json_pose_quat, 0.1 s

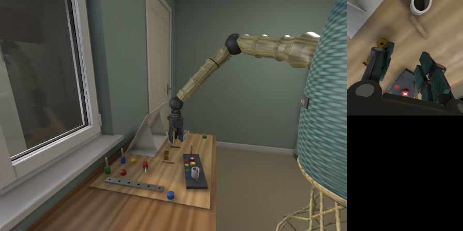R 733 -398 106, -1 1 -100, -73 -69 0, 53. Base. Camera 332 539 563, 39 -88 -28, -91 -41 1
{"arm": {"position": [0.733, -0.398, 0.106], "rotation": [0.003, -0.919, 0.395, 0.006], "gripper": 0.053}, "base": [0.000, 0.000, 0.000]}

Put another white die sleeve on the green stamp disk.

{"arm": {"position": [0.769, -0.436, 0.100], "rotation": [0.002, -0.929, 0.369, 0.002]}}
